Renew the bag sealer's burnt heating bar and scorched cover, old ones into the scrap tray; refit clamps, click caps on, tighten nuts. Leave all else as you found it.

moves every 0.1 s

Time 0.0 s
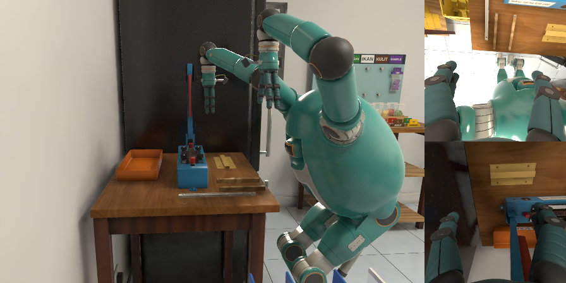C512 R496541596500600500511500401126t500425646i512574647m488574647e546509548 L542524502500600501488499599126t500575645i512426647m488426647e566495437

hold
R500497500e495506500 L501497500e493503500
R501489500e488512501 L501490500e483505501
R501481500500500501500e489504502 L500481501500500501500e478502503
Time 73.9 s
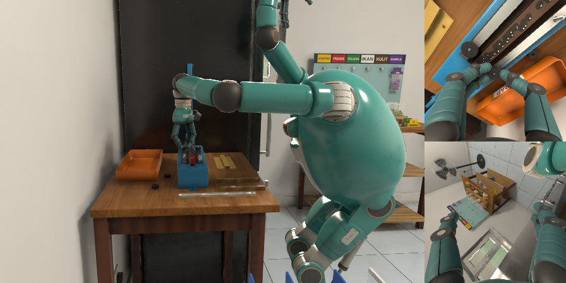C512 R590441620551571547428566478126t500425646i512574647m488574647e551471574 L473571551500600500445500417015t500516645i512486646m488483646e512520488

L501499500499440500500t500495498i500503499m500504499
L501499501499441500500t500501500i500499500m500499500e501495500
L501499501500459500500t500502500i500498500m500498500
L500500500500483500500t500503500i500497500m500497500
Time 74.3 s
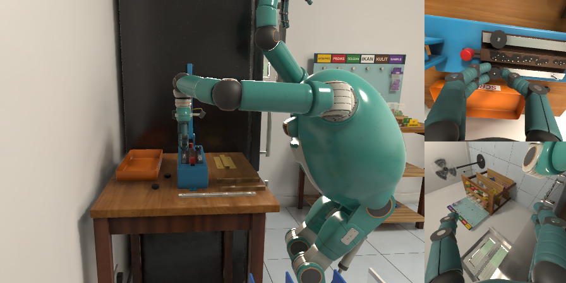C512 R590441620551571547428566478126t500425646i512574647m488574647e551471573 L473570552500600500520500402018t500519645i512485646m488482646e512519488

Lt500503500i500496500m500497500
hold
L500500500500502500500t500502500i500496500
L500500500500519500500i500497500m500499500
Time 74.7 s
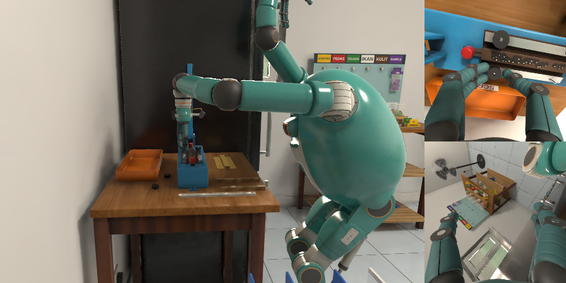C512 R590441620551571547428566478126t500425646i512574647m488574647e551471573 L473571551500600500522500402024t500521645i512481646m488479646e512519488

L500500500500541500500t500501500m500499500
L500500500500554500500t500501500
L500500500500557500500i500499500
L499500500501558500500
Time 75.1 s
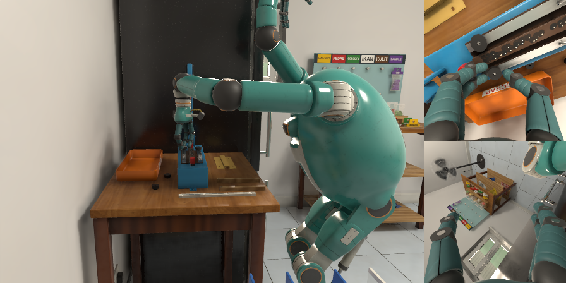C512 R590441620551571547428566478126t500425646i512574647m488574647e551471573 L473571551500600500453500412027t500522645i512479646m488479646e512519488

L499500500500557500500
L499500500500557500500
L500500501500557500500
L500500501500558499500
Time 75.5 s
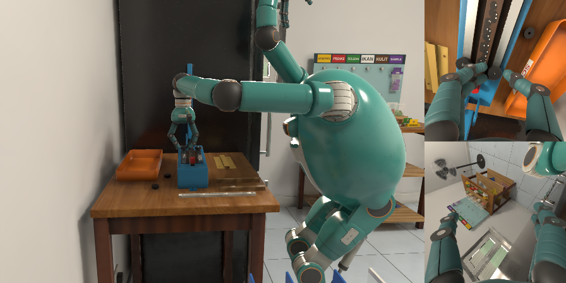C512 R590441620551572547428566478126t500425646i512574647m488574647e551471573 L473571552500600500403500477027t500523645i512478646m488478646e512520488

L500500501500558500500t500498500i500502500m500502500
L500499501500557500500t500496500i500504500m500504500
L500500500500555500500
L500500501500538500500t500496500i500504500m500504500
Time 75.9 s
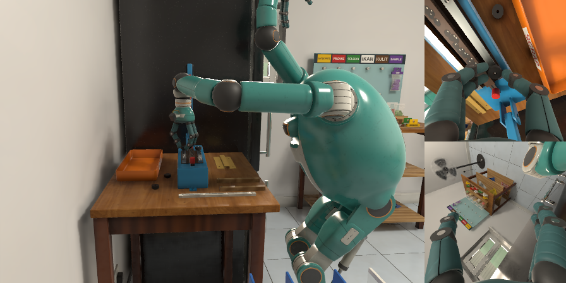C512 R590441620551571547428566478126t500425646i512574647m488574647e551471573 L473571552500600500418500557022t500520645i512481646m488481646e512520489

L500500500500516500500t500501500i500504500m500504500
Lt500498500i500501500m500501500
Lt500493497i500504498m500504498
L500500500500498500500t500487495i500508497m500507497
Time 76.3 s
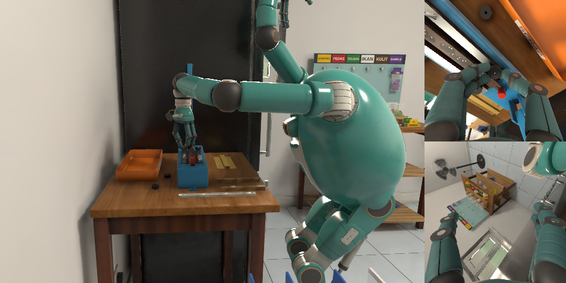C512 R590441620551571547428566478126t500425646i512574647m488574647e551471573 L473571552500600500427500568019t500520645i512483646m488483646e512520489

L500500500500481500500t500486494i500509496m500509496
L500499500500459500500t500486495i500509497m500510497
L501498499500446500500
L501498499500443500500
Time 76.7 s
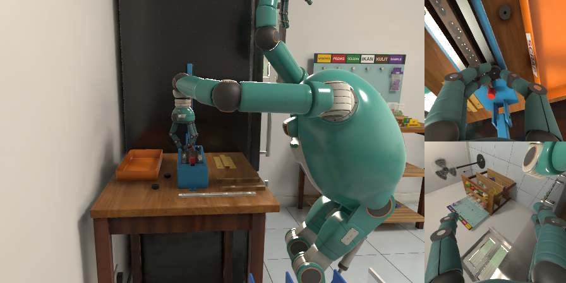C512 R590441620551571547428566478126t500425646i512574647m488574647e551471573 L472571552500600500406500535015t500517644i512485645m488485645e512520489

L501498499500442500500
L501498499500442500500m500508497
L501498499500442500500
L501497499500443500500
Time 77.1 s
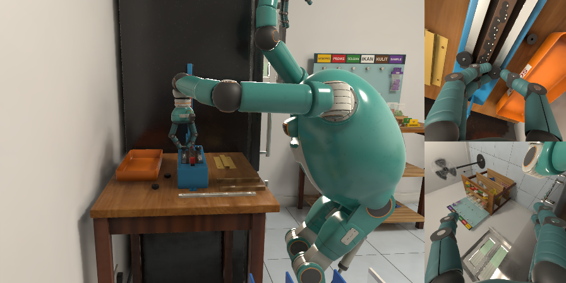C512 R590441620551571547428566478126t500425646i512574647m488574647e551471573 L472571552500600500418500443015t500517645i512486645m488485646e512520488

L502497499499443500500
L502497499499443500500
L502497500500442500500
L502498500500444501500e500495499
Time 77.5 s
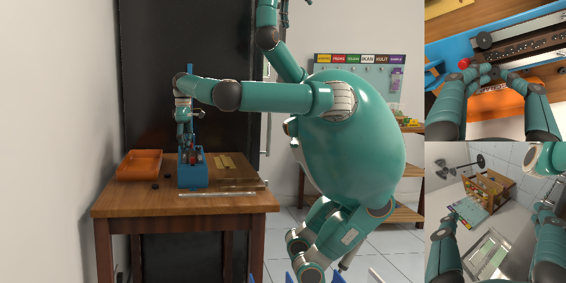C512 R590441620551572547428566478126t500425646i512574647m488574647e551471573 L473570551500600500489500401015t500517645i512485646m488485646e512519488

L501500500500462500500
L501500500500484500500
hold
hold
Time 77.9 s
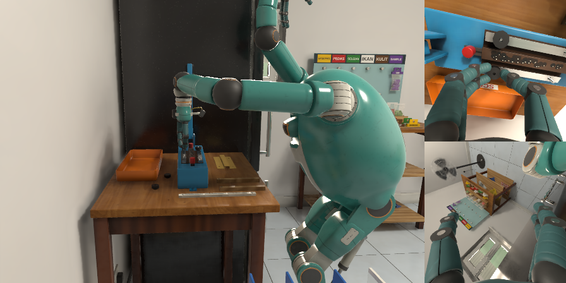C512 R590441620551571547428566478126t500425646i512574647m488574647e551471573 L473570551500600500523500403014t500516645i512485646m488485646e512518488

L500493500500505500500
L500487500500512499500
L502483500500528500500
L506484499500545500500
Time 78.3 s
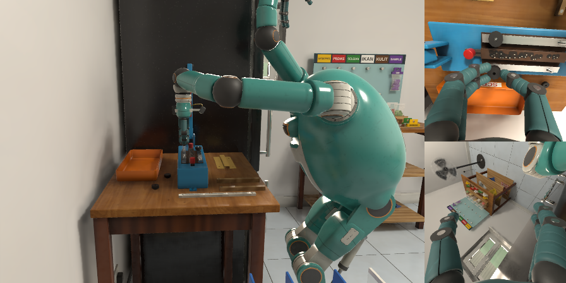C512 R590441620551571547428566478126t500425646i512574647m488574647e551471573 L473565551500600500502500400014t500516645i512485646m488485646e512516488

L511488496500555500500
L516494494500558500500
L520498493500559499500
L522499493500560499500
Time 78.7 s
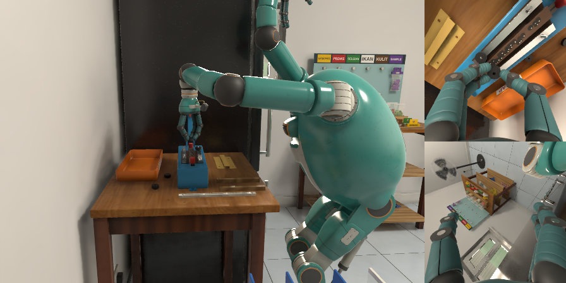C512 R590441620551571547428566478126t500425646i512574647m488574647e551471573 L480562549500600500427500432014t500516645i512485646m488485646e513515483

L523499493500560499500
L523500493500560500500
L523500493500559500500
L523500493500559499500
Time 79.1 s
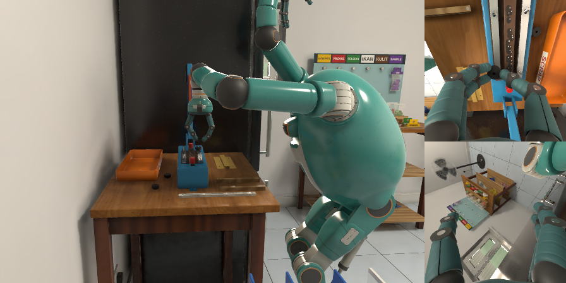C512 R590441620551571547428566478126t500425646i512574647m488574647e551471573 L490562546500600500401500513014t500516645i512485646m488485646e514517477

L522500493500560499500
L523501493500560499500
L523503493500559499500
L522508493501557499500
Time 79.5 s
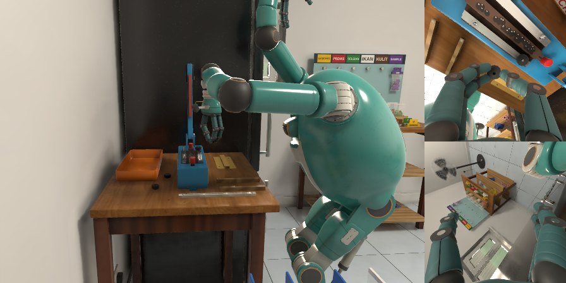C512 R590441620551572547428566478126t500425646i512574647m488574647e551471573 L500562543500600500447500585014t500516645i512485646m488485646e516518472

L518526494500547499500
L512543496500533500500e503521492
L507552499500517500500
L502551500
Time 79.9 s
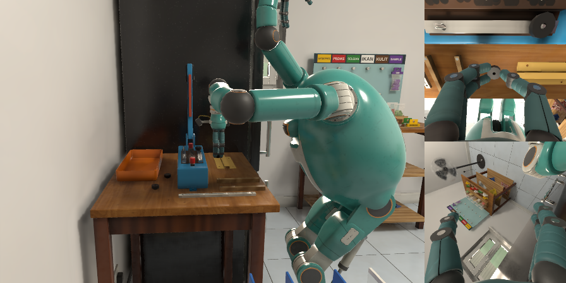C512 R590441620551572547428566478126t500425646i512574647m488574647e551471573 L505578541500600500496500600014t500516645i512485646m488485646e517527468

L501540500m500510496
L500527500501500500500t500491496i500507497m500508497
L500514500t500497499i500502499m500503499
Lt500501500i500499500m500499500
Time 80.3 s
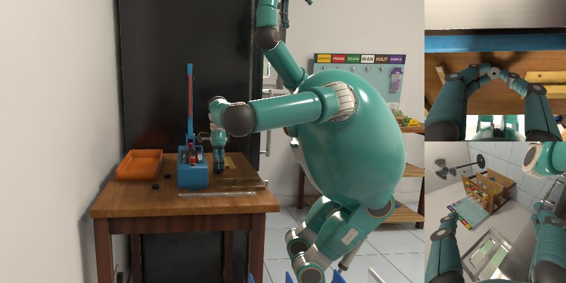C512 R590441620551572547428566478126t500425646i512574647m488574647e551471573 L505591542500600500497500600015t500517645i512485646m488485646e518534468

Lt500502500i500498500m500498500
L500500500t500503500i500497500m500497500
Lt500504500i500496500m500496500
Li500496500m500496500
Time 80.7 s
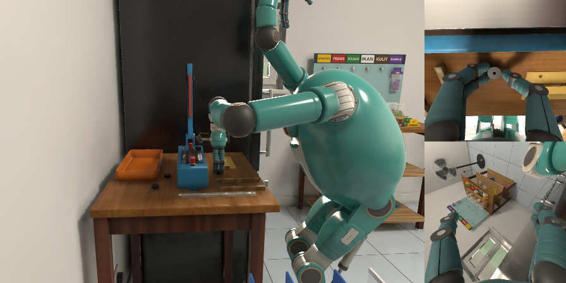C512 R590441620551572547428566478126t500425646i512574647m488574647e551471573 L505591541500600500497500600022t500520645i512482646m488481646e518534468

hold
Lt500502500i500497500m500497500
hold
Li500498501
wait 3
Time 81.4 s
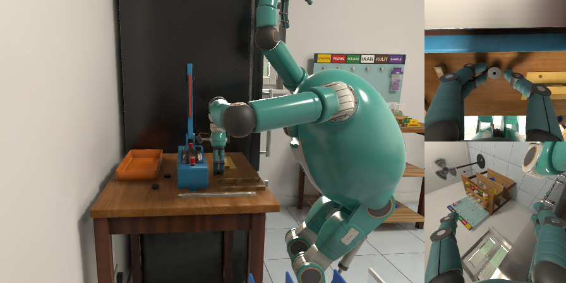C512 R590441620551571547428566478126t500425646i512574647m488574647e551471573 L505591541500600500497500600029t500523645i512477647m488477646e518534468

L500484500
L499466500
L499452500
L499447500499503500500
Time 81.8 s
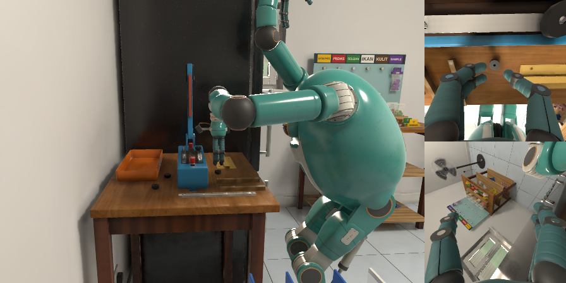C512 R590441620551571547428566478126t500425646i512574647m488574647e551471573 L505579541500600501497499600029t500523645i512477647m488477646e517528468

L495453503500520500500
L490466507500538500500
L487482508500549499500
L486492509500553500500e496495512
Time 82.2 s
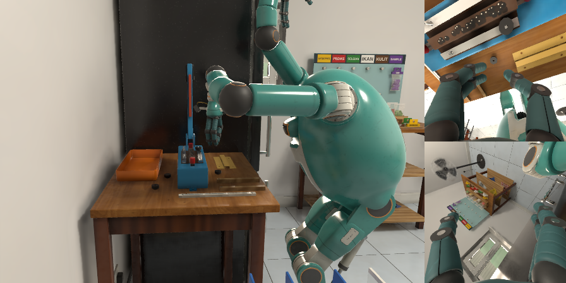C512 R590441620551571547428566478126t500425646i512574647m488574647e551471573 L502564544500600500543500590029t500523645i512477647m488477646e516521472

L486498509500555500500e497489510
L486499509500556500500e497489511
L486500508500556500500e497497510
L486501508501555500500e497501510
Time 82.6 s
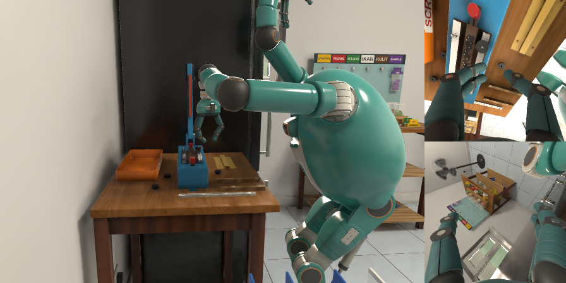C512 R590441620551572547428566478126t500425646i512574647m488574647e551471573 L496563547500600500595500530029t500523645i512477647m488477646e514518476

L487501509501555500500
L487500509500555500500
L487500508500553501500
L488500507500548500500
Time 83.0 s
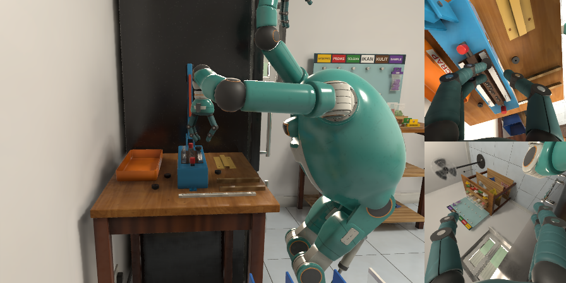C512 R590441620551571547428566478126t500425646i512574647m488574647e551471573 L491563551501600500592499461029t500523645i512477647m488477646e513519481

L491500505500536500500
L494500504500524500500
L497500502500513500500
L499500501500506500500
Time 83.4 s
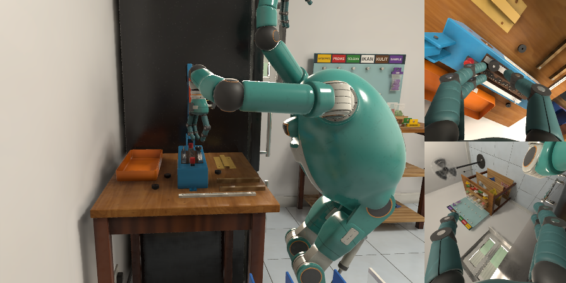C512 R590441620551571547428566478126t500425646i512574647m488574647e551471573 L487563553501600500563499422029t500523645i512477647m488477646e512519484

hold
hold
hold
L500510500501510500500
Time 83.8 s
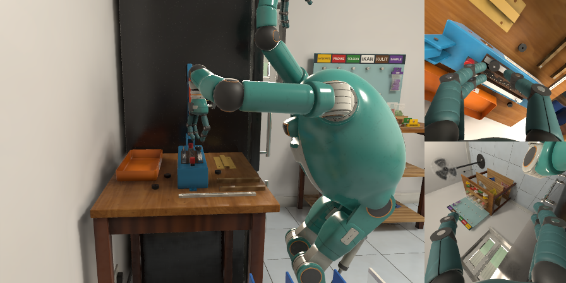C512 R590441620551571547428566478126t500425646i512574647m488574647e551471573 L487563553500600500560500420029t500523645i512477647m488477646e512519484

L499519500501518500500t500497501i500505500m500503501
L499521499500514500500t500496501m500504501
L500515500500507501500t500496500i500506500m500504500
L501509500t500494500i500506500m500506500
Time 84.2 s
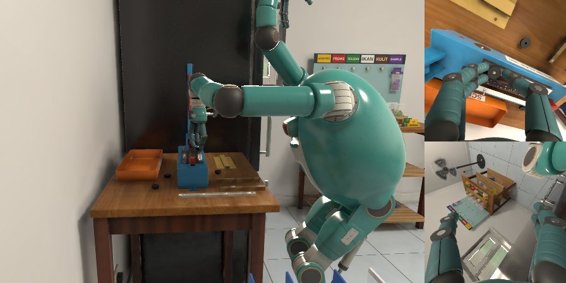C512 R590441620551571547428566478126t500425646i512574647m488574647e551471573 L487571553500600500545500411022t500520646i512482647m488481647e512523483

Lt500497499i500502499m500503499
L499500500t500490497i500507498m500508498
Lt500483492i500512495m500514495
Lt500477489i500517493m500518493
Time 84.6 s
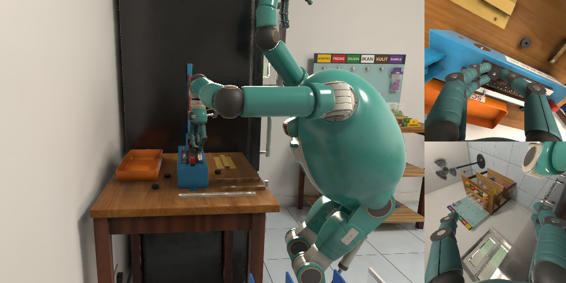C512 R590441620551571547428566478126t500425646i512574647m488574647e551471573 L487571553500600500545500411014t500516645i512486646m488485646e512524483

Lm500516493
L500499501500496500500
L500499501500475500500m500516494
L500499501500453500500
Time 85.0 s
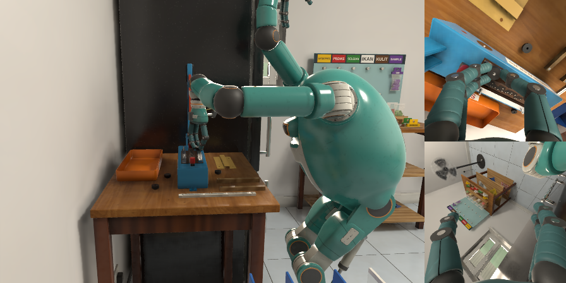C512 R590441620551571547428566478126t500425646i512574647m488574647e551471573 L487571553500600500566500425013t500516645i512486646m488485646e512524483

L500499501500442500500
L500499501500439500500
L500499501500439500500
L500499501500439500500
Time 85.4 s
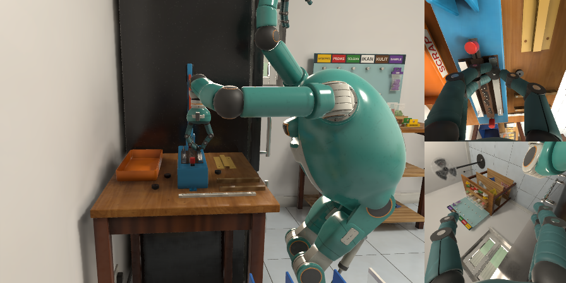C512 R590441620551571547428566478126t500425646i512574647m488574647e551471573 L487571553500600500600500504013t500516645i512486646m488485646e512524483

L500499501500439500500
L500499501500439500500
L500499501500439500500
L500499500500439500500t500480491i500514494m500515494
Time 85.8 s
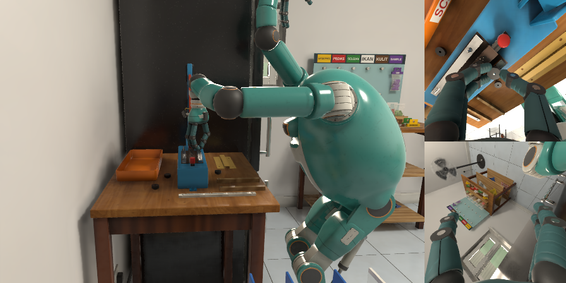C512 R590441620551571547428566478126t500425646i512574647m488574647e551471573 L487571554500600500558500581013t500515645i512486646m488485646e512524484

L500499500500440500500e500496500
L500499500500440500500t500483493i500512496m500513495
L500499500500439500500t500482492i500513495m500514494
L500499500500439500500t500481491i500514494
